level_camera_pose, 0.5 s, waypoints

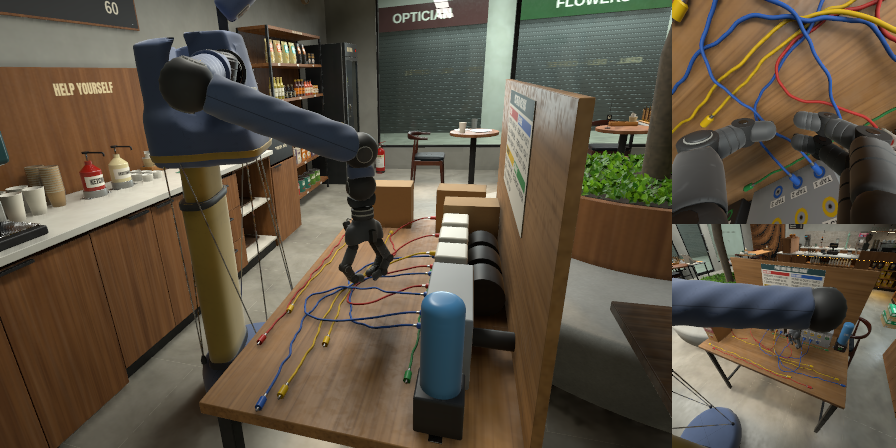R 57 529 1018, 3 100 -5, 85 1 53, 18, tips 0 -21 158, 15 20 160, -15 20 160. Base. Camera 637, -2 34 94, 100 5 0
R514632505503600495585501553018t500500500i500500500m500500500 B500500500

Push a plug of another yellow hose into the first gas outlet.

R486642473498600494600501497019
